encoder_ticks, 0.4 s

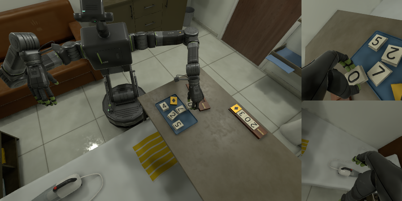R joints 112 54 -46 115 -96 116 -126, 436 -253 309, 0 0 -100, 100 0 0, 96, tips 15 -12 123, 21 106 124, 4 106 125, -13 107 122, -28 104 102. L joints 124 83 -112 106 75 -57 31, 518 440 67, 0 1 -100, -100 -5 0, 39, tips 15 -20 125, 23 -75 126, 6 -75 125, -10 -40 58, -21 -41 53. Torso joints 158. Base. Camera 918 94 849, -52 12 -84, 23 97 -1
3317,2659,1523,3360,959,3365,617,96,15,-12,123,21,106,124,4,106,125,-13,107,122,-28,104,102,3460,2995,779,3257,2896,1400,2396,39,15,-20,125,23,-75,126,6,-75,125,-10,-40,58,-21,-41,53,158,0,0,2048

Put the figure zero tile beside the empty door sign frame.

3314,2659,1522,3359,956,3363,616,96,15,-12,123,21,106,124,4,106,125,-13,107,122,-28,104,102,3500,3230,822,3354,2940,1321,2219,25,16,-34,122,23,-67,125,6,-68,123,-10,-41,56,-21,-42,51,159,0,0,2048
